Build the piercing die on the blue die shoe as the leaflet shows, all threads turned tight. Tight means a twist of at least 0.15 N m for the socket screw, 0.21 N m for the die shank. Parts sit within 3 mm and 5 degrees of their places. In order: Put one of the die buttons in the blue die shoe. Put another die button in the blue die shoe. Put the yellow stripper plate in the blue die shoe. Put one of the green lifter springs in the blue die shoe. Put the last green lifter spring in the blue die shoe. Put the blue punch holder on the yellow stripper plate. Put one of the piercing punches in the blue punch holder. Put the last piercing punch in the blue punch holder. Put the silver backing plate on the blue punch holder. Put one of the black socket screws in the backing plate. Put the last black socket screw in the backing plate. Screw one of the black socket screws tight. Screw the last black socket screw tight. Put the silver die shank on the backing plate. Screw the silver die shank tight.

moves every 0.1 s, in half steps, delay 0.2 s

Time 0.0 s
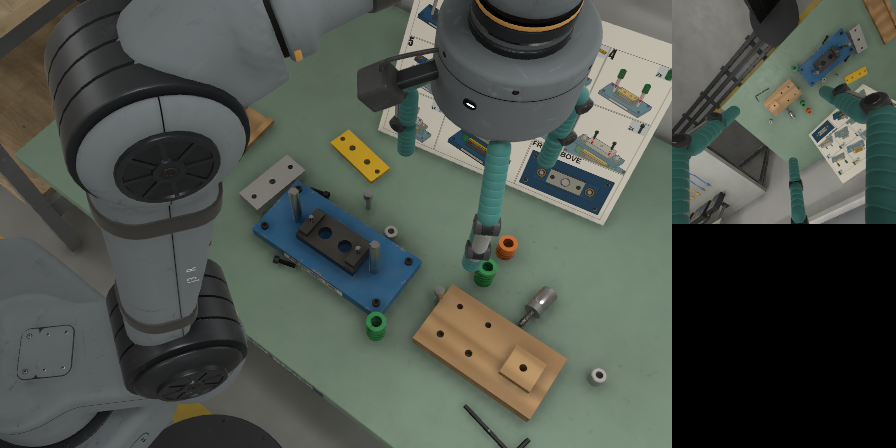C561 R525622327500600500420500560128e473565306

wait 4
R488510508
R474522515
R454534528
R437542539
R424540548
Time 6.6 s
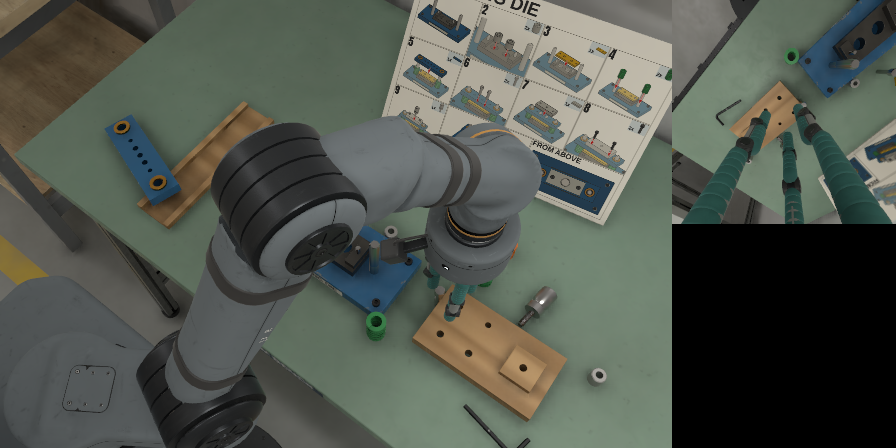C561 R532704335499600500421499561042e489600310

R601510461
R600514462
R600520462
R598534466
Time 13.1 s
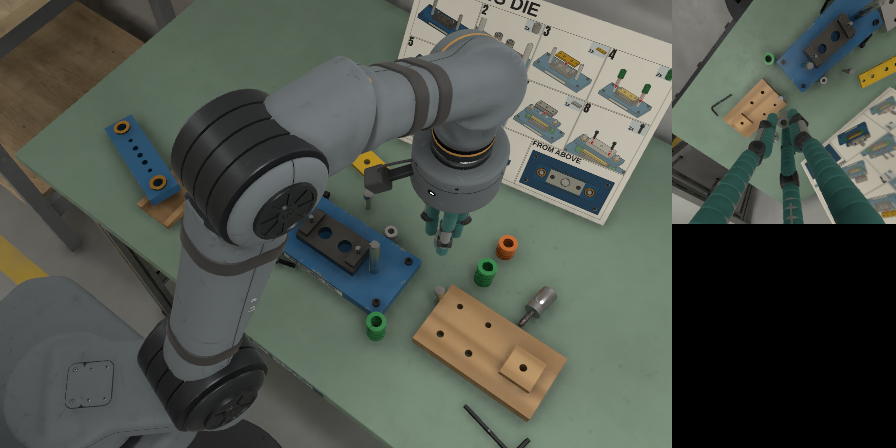C561 R524688351501600500421501561020e479596316

R416556547
R432574538e496508534
R448588530
R463592520
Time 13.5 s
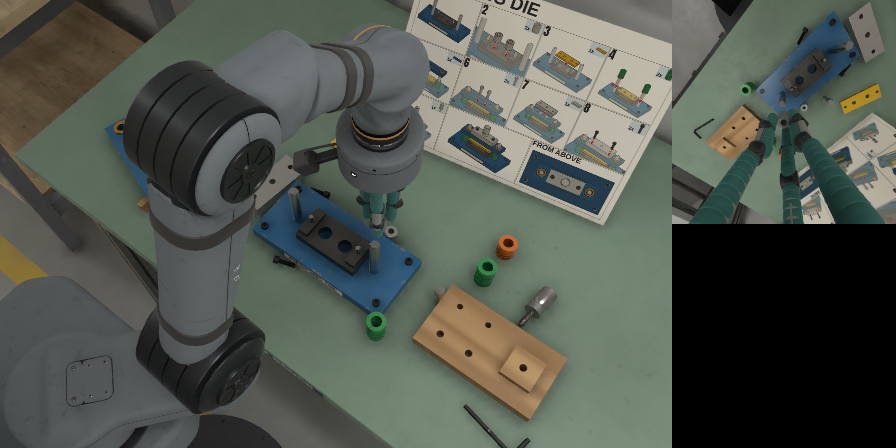C561 R504697362501600499421501561020e472594322

R474586515
R483566511
R490544507
R497520502
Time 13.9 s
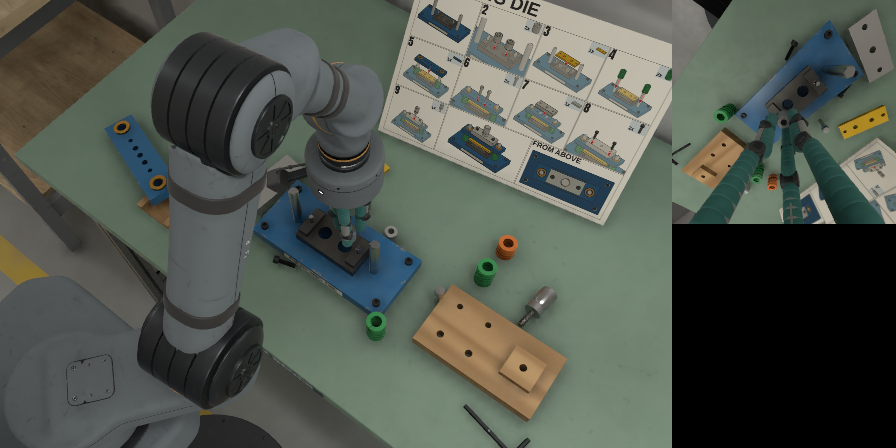C561 R494717367500600499421501561020e475599333

hold
hold
hold
R500500500
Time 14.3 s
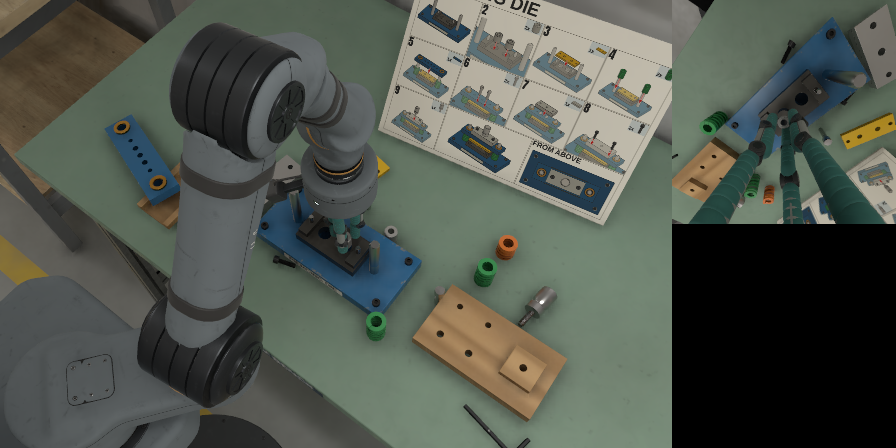C561 R493723368500600500421500561020e476601337

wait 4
R500502500
R500506500
R500510500
R500512500
R501510502
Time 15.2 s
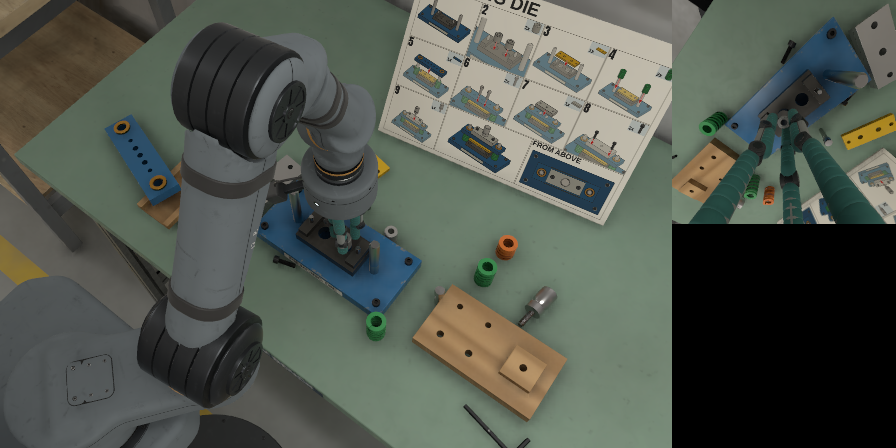C561 R493723368500600500421500561020e477601338

R500510500
R500510500
R500510500
R500510500
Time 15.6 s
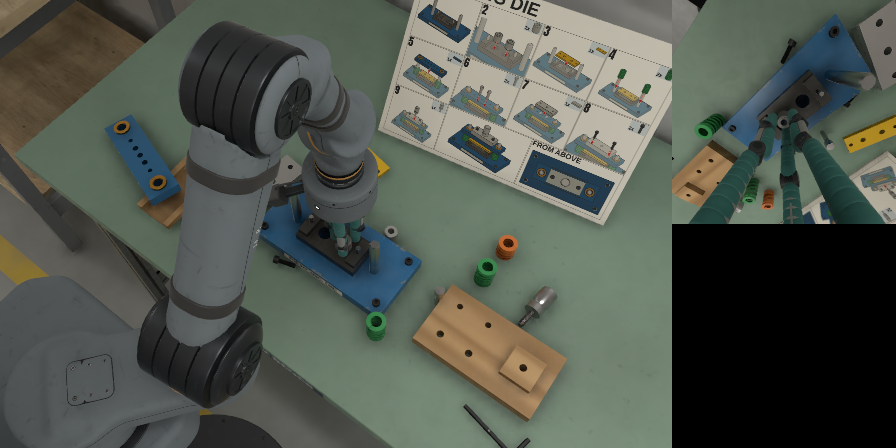C561 R493726368500600500421500561020e478603339

R500510500
R500508500
hold
hold
